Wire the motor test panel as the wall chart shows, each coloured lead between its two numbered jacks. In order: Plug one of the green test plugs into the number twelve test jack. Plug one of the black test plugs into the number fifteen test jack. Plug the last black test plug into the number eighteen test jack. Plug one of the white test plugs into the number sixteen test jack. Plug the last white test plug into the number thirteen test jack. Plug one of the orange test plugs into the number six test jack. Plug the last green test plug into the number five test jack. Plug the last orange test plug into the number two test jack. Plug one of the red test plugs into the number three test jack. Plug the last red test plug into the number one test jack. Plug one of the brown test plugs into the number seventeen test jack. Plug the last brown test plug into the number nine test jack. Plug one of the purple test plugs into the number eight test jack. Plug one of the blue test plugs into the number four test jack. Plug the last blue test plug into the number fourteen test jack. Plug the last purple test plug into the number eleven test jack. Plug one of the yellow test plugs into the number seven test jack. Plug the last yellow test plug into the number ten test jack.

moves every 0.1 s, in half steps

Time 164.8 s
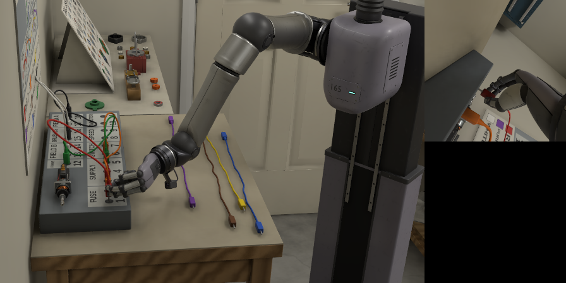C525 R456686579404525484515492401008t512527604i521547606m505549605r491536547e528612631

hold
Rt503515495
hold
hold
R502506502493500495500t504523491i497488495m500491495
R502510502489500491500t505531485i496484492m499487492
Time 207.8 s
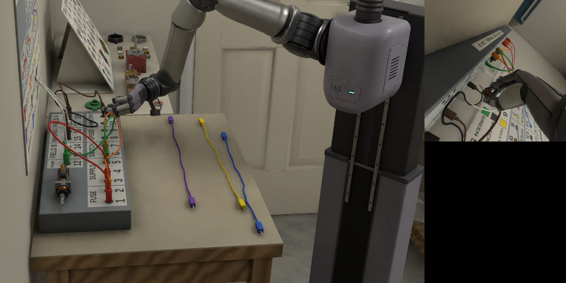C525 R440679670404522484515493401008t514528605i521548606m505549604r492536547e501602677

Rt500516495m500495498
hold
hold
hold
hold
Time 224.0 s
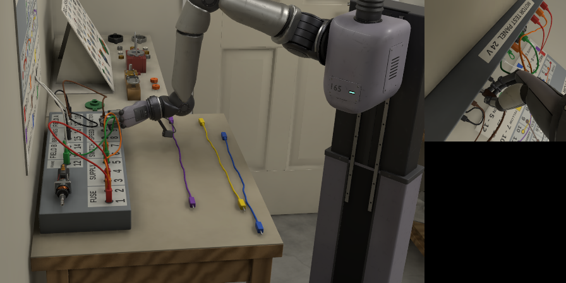C525 R440687669409524535463493407009t513528605i520548606m505550605r492536547e502602675

Rr500500501
Rt502508498
hold
hold
hold
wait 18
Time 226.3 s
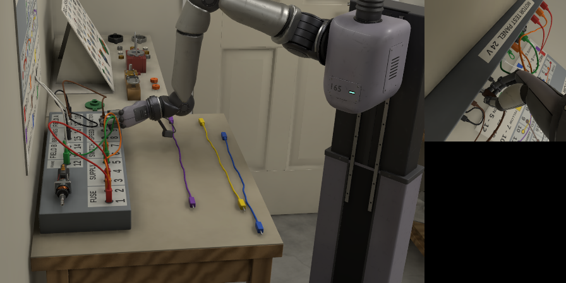C525 R440687669409524535463493407009t513527605i520548606m506550605r492536548e502602675

R500506500490498499500
R500512502482498498500t502516495i498491497m499495499r500499502
R500518502479500496500t503526489i497486494m499490496r500499501
R500522504481500494500t506536480i496481490m499485492
R500524504485500494500t509539476i496478488m499482489r500501499
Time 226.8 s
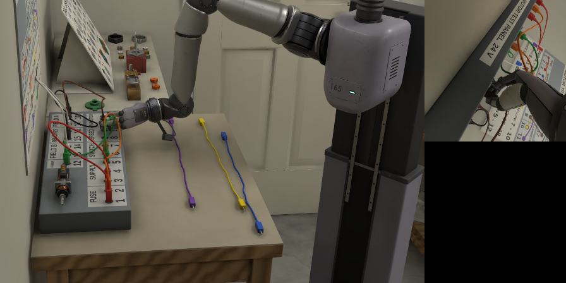C525 R440689669410529532463484408006t510530604i520547606m508550605r492535549e501604678

R500524504487500495500t511541473i496477487m497480488r500501498
R503526506489500495500
R501524506
R500516504500500496500t512539474
R500506504506500497500
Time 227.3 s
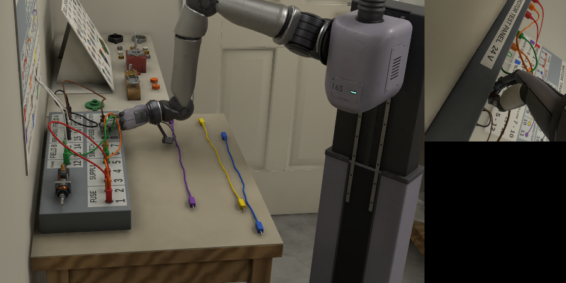C525 R440690669410531529463479409005t505532603i519547605m505551605r492536547e499607679

R500504504508502497500
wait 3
R500506504502500498500
hold
hold
R500504504t509531484i497482492m499484492
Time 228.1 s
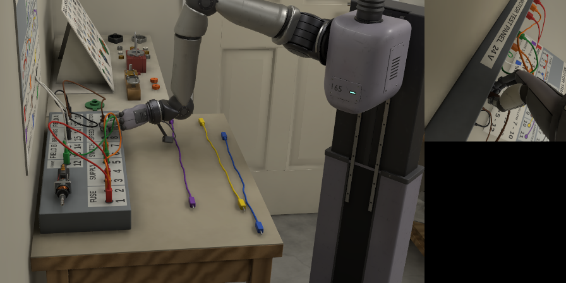C525 R440690669410530530463482409005t506531603i519548606m506551605r492536547e500606679

R500502502t503511496i499494498m500494498
R502498502t500499500i499501500m499501500
R504498502t499498500i499502500m498502500
R514492496t500497500i499503500m499503500
R523486493502500500500t500497500i500503500m499504500e506484501
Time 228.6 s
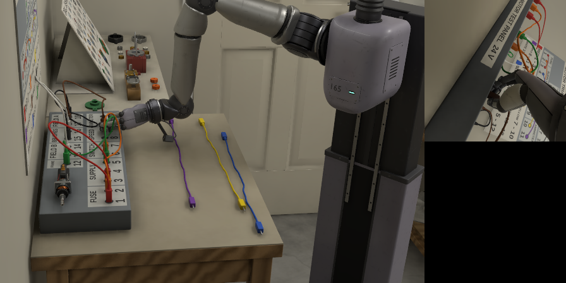C525 R440690670410531531463482409011t506528603i519551606m506553605r492536547e500605679

R530478495508498501500t504493501i500506499m499505500r500499504
R528470501514496500500t505495501i501504499m500502500
R523462509522494502500t505497501m500499500r500499504
R518456514526492501500t503499500r500499504
R508460517526494501500t502500500m500499500r500499504
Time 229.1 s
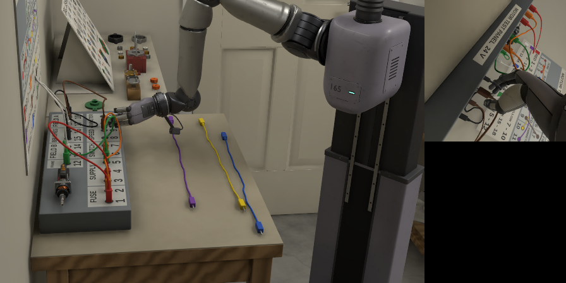C525 R445685670409528531465491407020t511523604i520556605m505556605r492534552e503599677

R498470516520496502500
R489482513514498500500r500500502
R487494510
R489504507
R494512503
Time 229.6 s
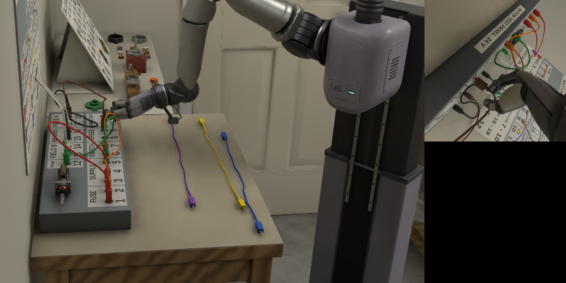C525 R443681672408525532467500406020t512523604i520556605m505556605r492534555e505595675

R498518502t501500500
R500520500
R498526502500500500500
R498530502
R498532502i502501501
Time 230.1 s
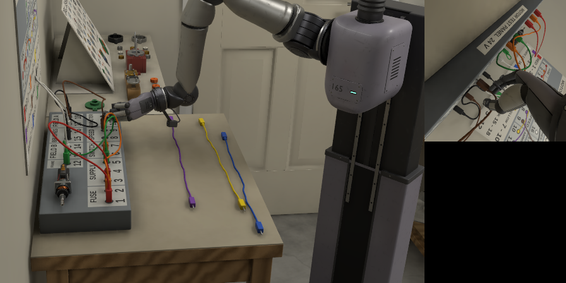C525 R443683672408523531468498405020t513523604i517554604m505555605r492534555e504599675

R498532502i503502501
R498520504i504502501
R498506504e501494508
R498492504i505503502
R500478502
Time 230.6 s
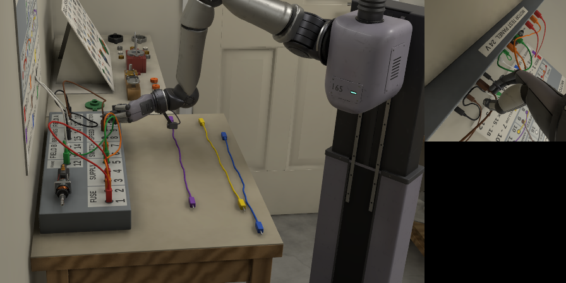C525 R443683672408523531468498405020t513523604i518555605m506556605r492534555e503599675

R500478502
Ri503502500
hold
hold
Ri499499500
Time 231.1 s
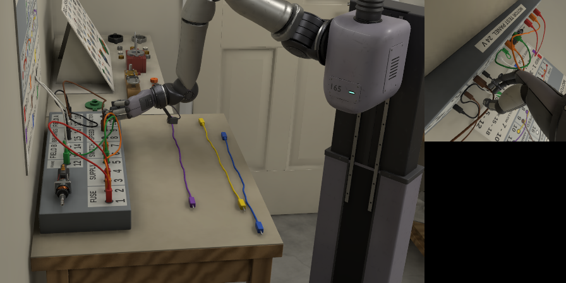C525 R443681673408524532467500406021t513523604i523557606m506556605r492534555e505595675

Ri497499500
hold
Ri498499499
R502496500t500498500i499500499m500502500
R504490500
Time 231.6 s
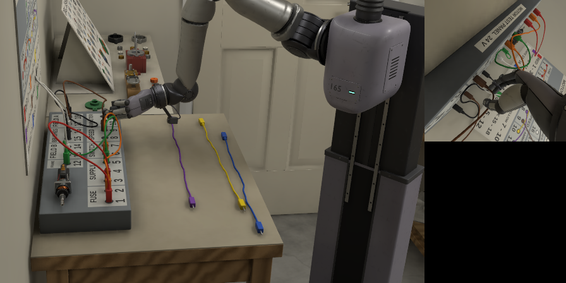C525 R443681673408524532467500406021t513522604i520556605m506556605r492534555e505595675

R508478497i500501500m500501500
R517460490498500498500
R526444483496502496500
R541438467487508489500
R551440450478514482500
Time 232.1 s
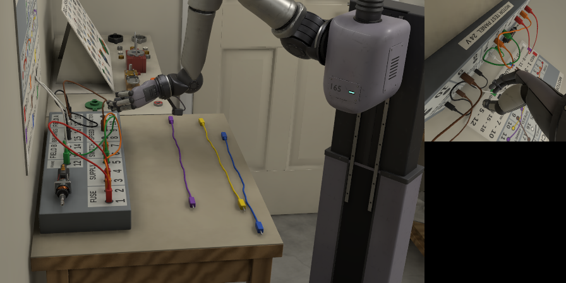C525 R447673670410528532466497406023t513521604i520557605m506557605r492534555e510588675

R560454429467520474500e559430507
R567468414458526466500e555438510
R570478404454530463500e549450511
R573484399451530459500
R573488397449530459500
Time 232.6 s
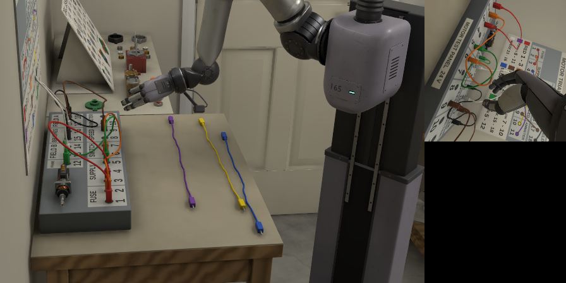C525 R459668654425556535447482417023t513521604i520557605m506557605r492534555e520577676

R575490399449530459500
R575492399449532459500
R573492399449532459500e522484500
R573494399447532458500
R573494401447532458500
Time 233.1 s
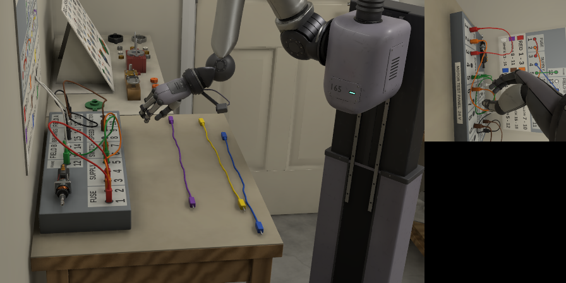C525 R474668635450583525426475438023t513521604i520557605m506557605r492534555e526573675

R572498403447532458500
R572504405449530457500
R570516406449530459500
R568528410449530459500
R565542412449532459500
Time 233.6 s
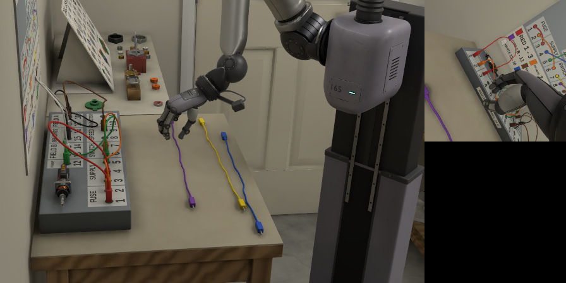C525 R488671616478598501410480462023t513521604i520557605m506557605r492534555e524574673

R561552417449532459500
R554564427454528463500
R547574438462524470500
R535582458473516479500
R523586473482510486500e457572461
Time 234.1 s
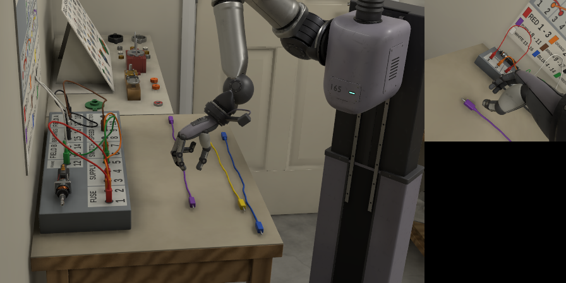C525 R497684603497598478402493482023t513521604i520557605m506557605r492534555e516585666

R513576487
R505558493
R504536498
hold
hold
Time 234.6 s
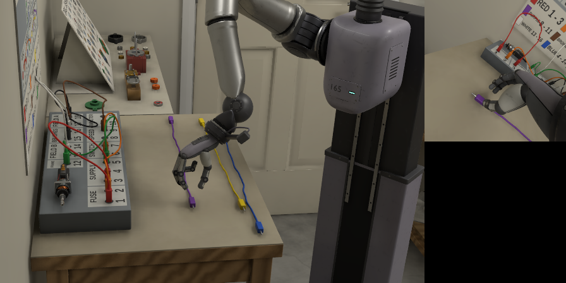C525 R498694602499597475402495483023t513521604i520557605m506557605r492534555e511593662

hold
hold
R502510500
R502524500
R502540500500502502500
R502548500
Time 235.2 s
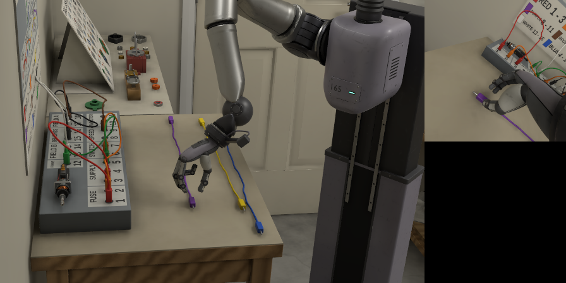C525 R498697602499597475402495483023t513521604i520557605m506557605r492534555e510596660

R502542500
R502532500
hold
R502510502
hold
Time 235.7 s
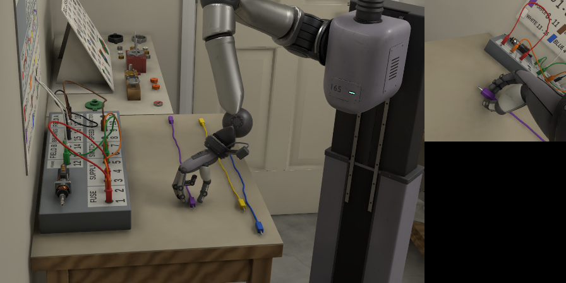C525 R498703602499597475401494484023t513521604i520557605m506557605r492534555e509600657

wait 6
Rm499501500
hold
hold
Rt500504500i500495500m500495500
hold
Ri500495500
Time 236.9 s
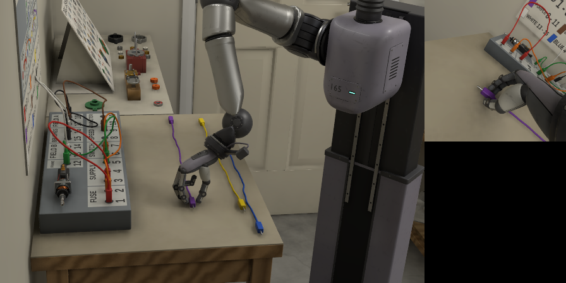C525 R498703602498597475401494484016t513524604i520553605m505554605r492534555e509600657

Rt500503500i500495500m500495500
Rt500503500i500495500m500495500
Rt500503500i500495500m500495500
Rt500499500i500498500m500495500
Rt500503499i500498499m500499499
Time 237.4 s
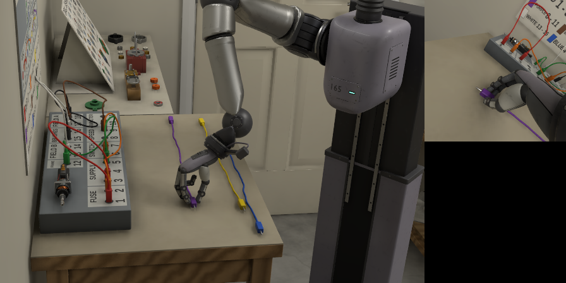C525 R498703602498597475401494484011t513525605i520548606m505549606r492534555e509600657

Rt501511497i499495498m500496498r500500499
Rt502519494i498492497m500494496r500500497
R502500500t502520493i498491496m500492496
Ri498490496m499491496
Rt501513496i499492498m499494498r500500498
Rr500500498
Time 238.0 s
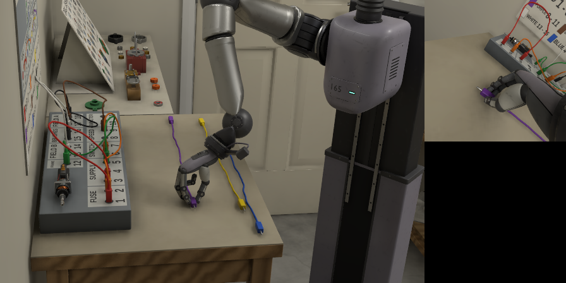C525 R498703602498597475401494484008t513527604i520548606m505548605r492534552e509600657

R502496500t501514495i498492497r500500498
R502490500t501516494i498491496m500493496r500500498
R500474500502500502500t501514495i498492497m500494497r500500498
R496448502505498506500t501513496i499493497r500500498
R491422505510492513500r500501498
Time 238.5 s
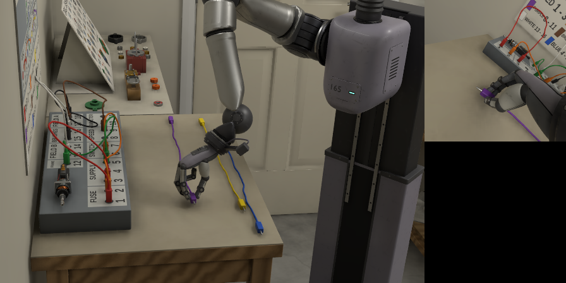C525 R498699602497597476402493483008t513527604i520548605m505548605r492534549e510598658

R481400508517486524500
R469386514526480533500e551416524
R460378517533474543500e561414523
R452376520540472548500t502514496r500501499e567418523
R450374522542470552500
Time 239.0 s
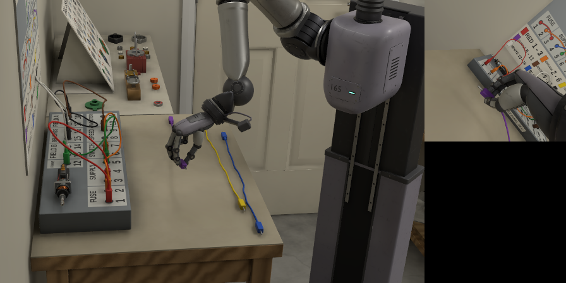C525 R490678605477597492409475466008t512527604i520547605m506548605r492536547e519583662

R448378522544470551500
R446380524544470551500
R441396531546470549500
R432414544546470547500t503515495
R422440559548470547500t503517494i498492497m499493497
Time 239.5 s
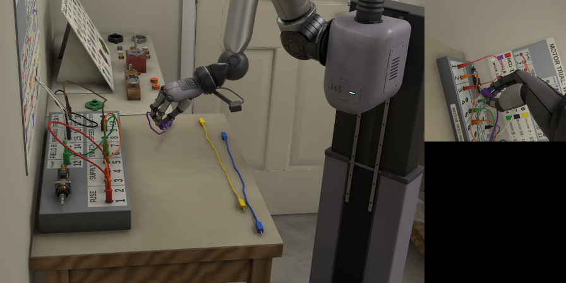C525 R478657612447584510429462440008t513527604i520548605m506548605r492536547e532571667

R412466574550470547500t503519493i498491497m499492497
R407486589550470547500t502517494i498492497m499493497e479502527
R407498601551470545500t502518493i498490496e467510532
R412504613551472543500t502513495i499492497m500495497e462512538
R421506624553472542500e464512540
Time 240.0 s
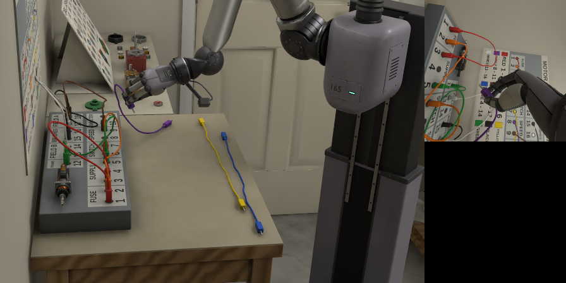C525 R459654630422559521454468417008t513527604i520548605m505548605r492536547e529571672

R434506630553472540500m500495498e466512540
R445508637555474538500e468514540
R454520630550476535500e461522533
R460540613544480529500e450538522
R465568584533486522500e432560508
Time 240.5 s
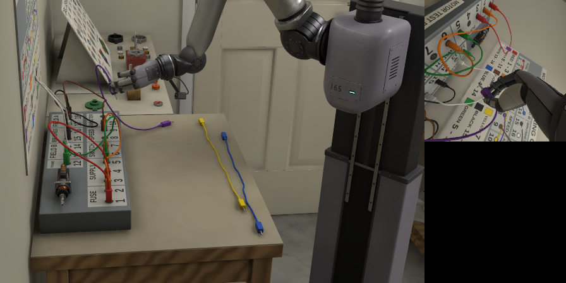C525 R448657654408531522474489404008t513527604i520548605m505548605r492536547e522574679

R467594550522492514500e419580495
R473608525
R481606508
R488590503
R496564500
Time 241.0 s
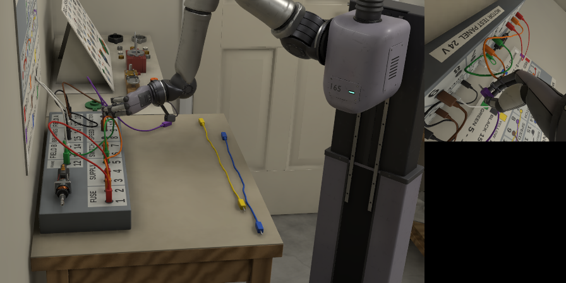C525 R443675658406526521476494403008t513527604i520548605m505548605r492536547e508590677

R500540500t501514496m500493497
hold
R502508500
hold
hold
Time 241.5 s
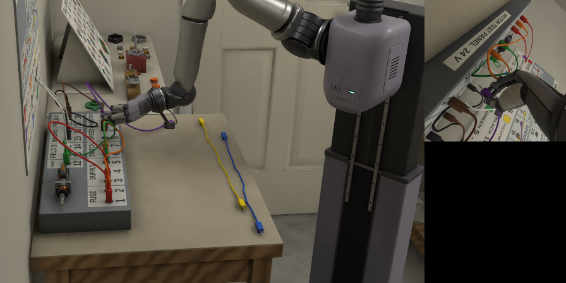C525 R442679658406526522476494403008t513527604i520548605m506548605r492536547e505594676

hold
hold
hold
R502496498
hold
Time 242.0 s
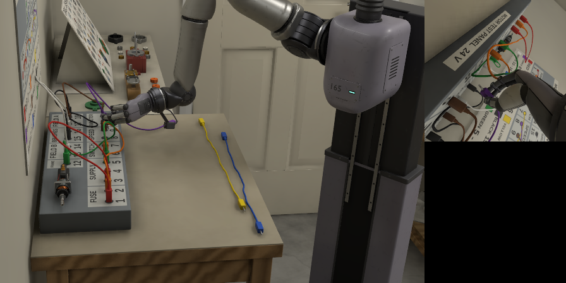C525 R442679658406526522476494403008t513527604i520548605m506548605r492536547e505594676

hold
hold
hold
hold
R500506498503498506500
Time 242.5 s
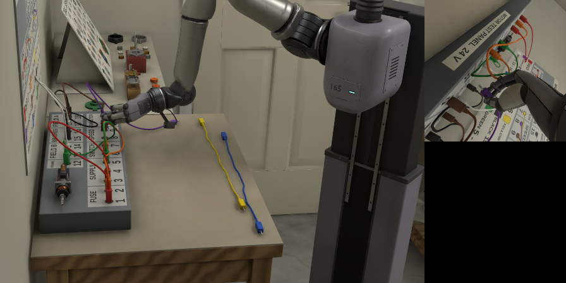C525 R442679658406526522476494403008t513527604i520548605m506548605r492536547e505594676

R496512496505498511500
R494520497510500517500
R492524497510500521500
R494526499
R498524498505500511500
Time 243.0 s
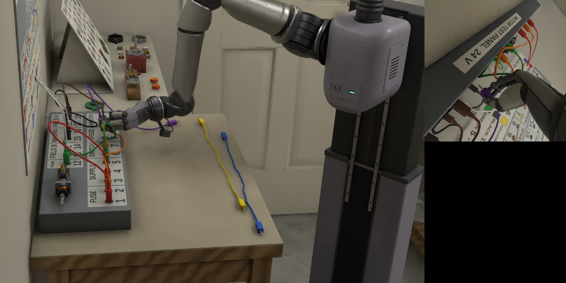C525 R441683658404515522477497403008t513527604i520548605m506548605r492536547e503601673

R500520500e490526499
R502516500e492520503
R502512500
R502510500
hold
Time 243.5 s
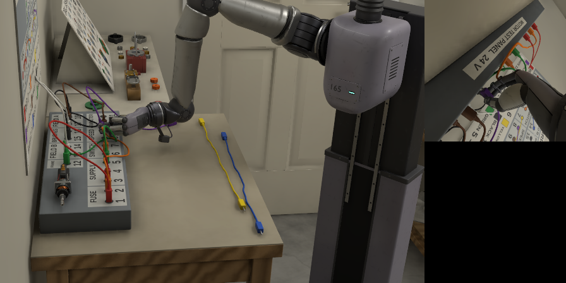C525 R441686658403513522477497403008t513527604i520547605m506548605r492536547e501605673

hold
hold
R506502499499500494500t502516495i498492497m499493497
R510502499499500490500t502515495
R512500497496500486500
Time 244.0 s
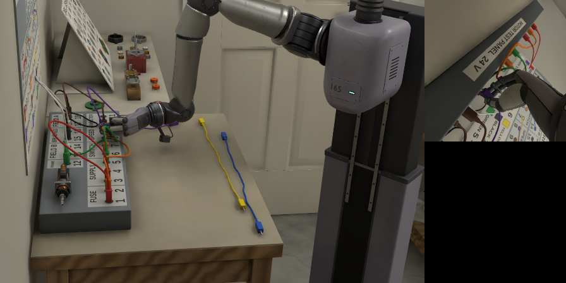C525 R441686658404516522477497403008t512527604i520548605m505548605r492536547e501604673

R516500496496500486500t502513496i499492498m499494497
R516500496496500486500t502512497i499493498
R516500496499500488500t502511497m500495498
R510500499
R504498500
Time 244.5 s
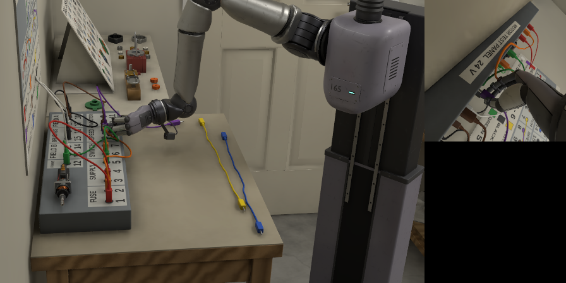C525 R443686657405523522477498403009t512526605i520547606m505547605r492536547e502601674

R500498500t502511497i499494498
hold
hold
hold
R502504500t502518494i498491496m499492497r500500501
R502508500t504526489i497486494m499488494
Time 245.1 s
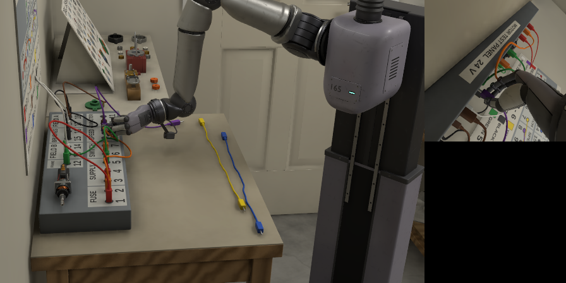C525 R443686657405523522477498403008t512526605i520547606m505547605r492536547e503601674

R502512500t504529487i497485493m499487493
R504514500500500500500
R504514502r500500499
Rt505529487i494487495
hold
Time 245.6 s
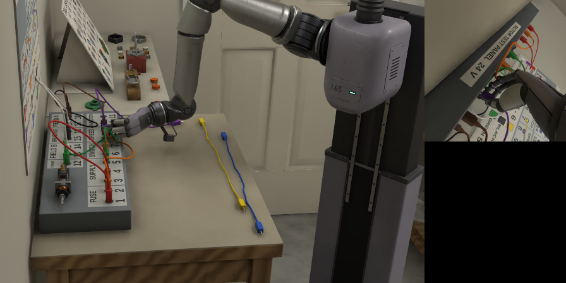C525 R443688657405523521477497403007t510527605i524545605m504547604r492536547e502603674

R502506504
hold
Rt506530487i494486494m500486494
hold
R502504504t505523492i495491496m500491496r500500502
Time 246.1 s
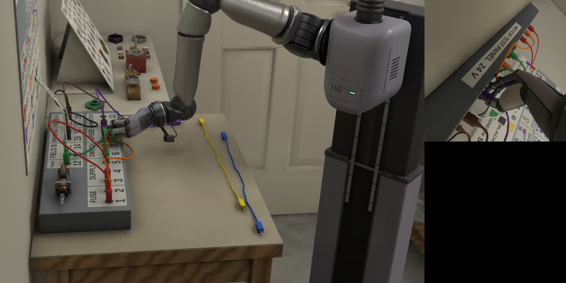C525 R443688657405523521478497403007t510526605i524544605m506547605r492536547e502603674

R502502504t504508497i496502499m499501499r500498505
R506500503t503498500i497510500m499508500r500499506
R510494501t503496500i499511500m500509500
R522488498t503495500i499509499m500508500r500499505
R530482497t501497500i498507499m500503500r500499503
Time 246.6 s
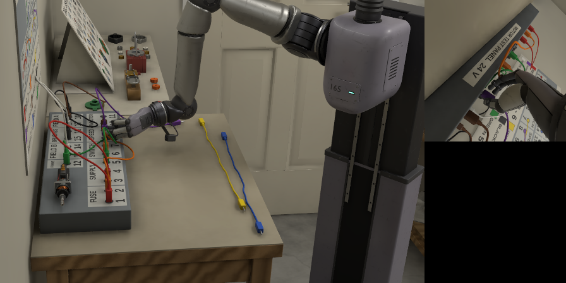C525 R444688657405524522477498403019t512524604i521555605m506556605r492534553e502602674

R529472505502500500500
R520462516504498500500i499502500
R507460523e516460518
R497464527i500500501
R488476521502500500500i500499501
